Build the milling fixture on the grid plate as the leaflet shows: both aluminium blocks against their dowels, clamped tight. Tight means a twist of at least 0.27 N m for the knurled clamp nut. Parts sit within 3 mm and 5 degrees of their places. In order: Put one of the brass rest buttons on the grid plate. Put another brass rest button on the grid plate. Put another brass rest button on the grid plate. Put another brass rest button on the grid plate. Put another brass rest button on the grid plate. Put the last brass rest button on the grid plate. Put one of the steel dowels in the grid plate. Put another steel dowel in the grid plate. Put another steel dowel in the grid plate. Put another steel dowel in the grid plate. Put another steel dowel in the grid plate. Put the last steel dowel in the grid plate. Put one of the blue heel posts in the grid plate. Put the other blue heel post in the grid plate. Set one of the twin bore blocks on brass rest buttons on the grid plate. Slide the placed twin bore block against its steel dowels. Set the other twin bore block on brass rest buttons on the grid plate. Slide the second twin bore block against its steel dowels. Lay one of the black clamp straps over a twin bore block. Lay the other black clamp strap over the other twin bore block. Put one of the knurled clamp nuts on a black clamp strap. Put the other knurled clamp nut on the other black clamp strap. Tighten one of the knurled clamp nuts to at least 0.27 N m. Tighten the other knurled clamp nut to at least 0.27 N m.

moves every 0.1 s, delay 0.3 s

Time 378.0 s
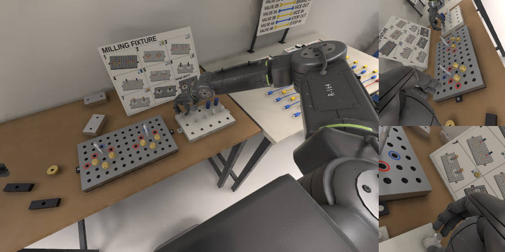C552 R494631371500600500413500550020t512523604i520556605m505556605r491534555l482533549e574552331 L384592277500600500438500421081t513510603i518411604m503410605r489410602l476412586e380549187

hold
R499499499
hold
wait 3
R501501499t501504500i500496500m500495500
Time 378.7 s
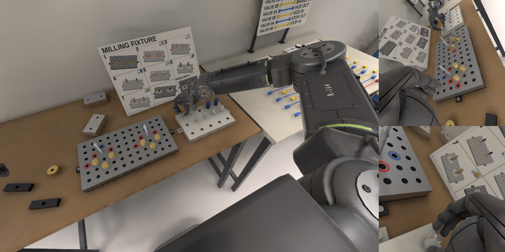C552 R493631371500600500413500550020t512523604i520556605m505556605r491534555l482533550e573552332 L384592277500600500438500421081t513510603i518411604m503410605r489410602l476412586e380549187

R502501498
Ri500495500m500495500
Rt500503501i500495500m500495500
R501500499i500495500m500496500
Rt500504500
Rt500503499i499499499
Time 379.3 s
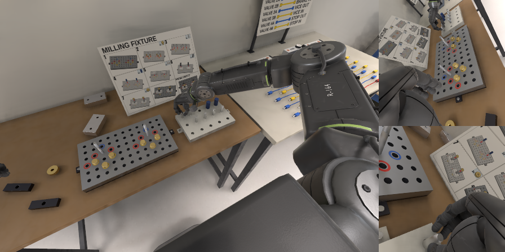C552 R493631371500600500413500550012t513527604i520552605m505551605r491534555l482533550e573552331 L384592277500600500438500421081t513510603i518411604m503410605r489410602l476412586e380549187

Rt501508497i499497499m500496498r500500499l500500499
Rt501513496i498494498m500494497r500500497l500500498
Rt501513495i499493497m500493496
R501495499t501513495i499492497m499493496l501500498
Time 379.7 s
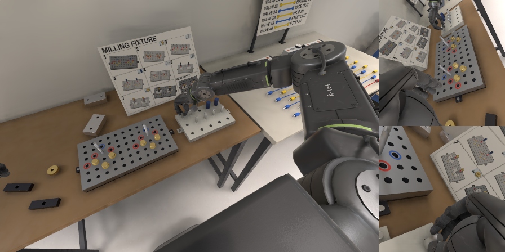C552 R493631371500600500413500550007t513529605i520548605m505548606r491534555l482533550e573552332 L384592277500600500438500421081t513510603i518411604m503410605r489410602l476412586e380549187

R501490499r500500498l501500498
R501477499i498493498r500500498
R500463499t501512496m500494498r500500498l500500498
R496445496e508476496
